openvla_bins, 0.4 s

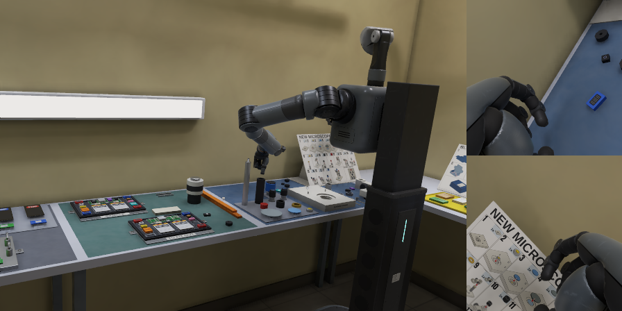R 571 -160 2201, -7 98 21, -71 -20 67, 16, tips 17 24 108, 26 69 109, 6 44 75, -13 40 67. L 143 92 2017, -11 98 18, 9 19 -98, 13, tips 18 -26 107, 26 -67 109, 6 -44 75, -13 -40 67. Base. Camera 588, 8 -97 -21

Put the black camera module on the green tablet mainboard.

128 128 128 128 128 128 42 128 128 128 128 128 128 128 128 128 128 128 128 177 141 184 126 169 132 33 128 128 128 128 128 128 128 128 128 128 128 128 128 128 128
